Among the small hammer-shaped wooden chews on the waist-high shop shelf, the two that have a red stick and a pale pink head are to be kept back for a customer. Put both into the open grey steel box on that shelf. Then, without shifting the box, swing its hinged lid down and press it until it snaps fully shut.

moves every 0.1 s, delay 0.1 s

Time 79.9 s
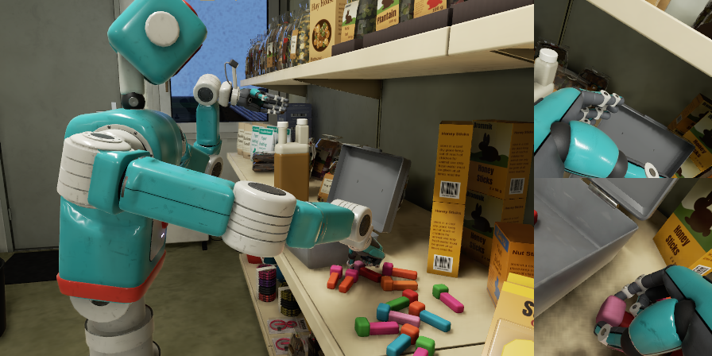C512 R545580429485591538589495546012t510515582i510547583m504529549r493527543l486526539e497537370 L506503483580519442443490418064t510508581i514431582m503430583r492430580l481431568e459545501

Rt500502499i500497499
Rt501509498i502490497m500500499r500500499l500500499
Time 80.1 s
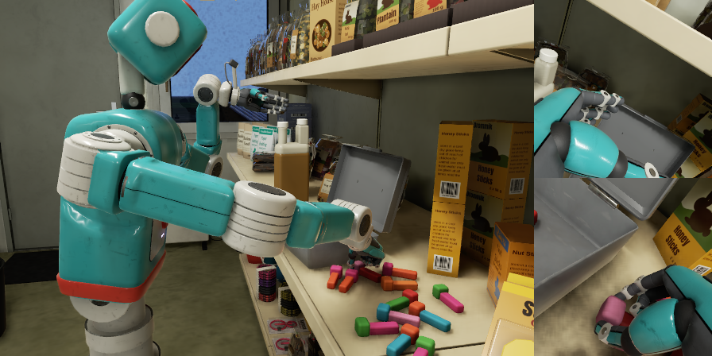C512 R545580429485591538589495546011t510516582i510545583m504529549r493527543l486526539e497537370 L506503483580519442443490418064t510508581i514431582m503430583r492430580l481431568e459545501

Rt502516495i503484494m500500498r500500498l500500498
Rt502518494i503484494
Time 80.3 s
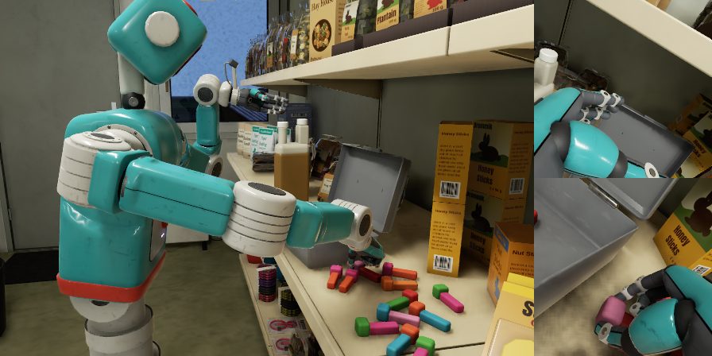C512 R545580429485591538589495546010t510516582i510545583m504529549r493527543l486526539e497537370 L506503483580519442443490418064t510508581i514431582m503430583r492430580l481431568e459545501

Rt502518494i502483494m500500498r500500498l501500498
Rm500500498r500500498
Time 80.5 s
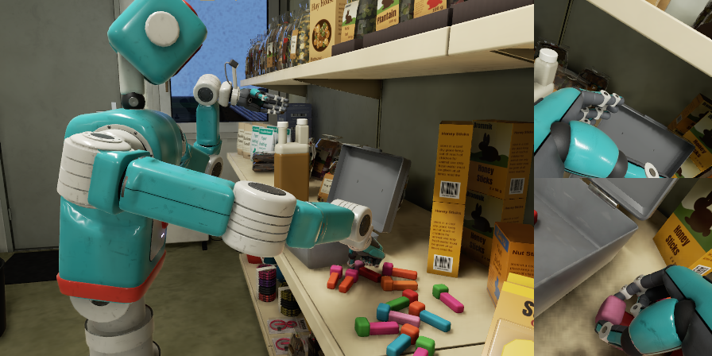C512 R545580429485591538589495546009t510517582i512544582m504529547r493527542l486526538e497537370 L506503483580519442443490418064t510508581i514431582m503430583r492430580l481431568e459545501

Rm500500498l501500498
R498500499m500500498r500500498
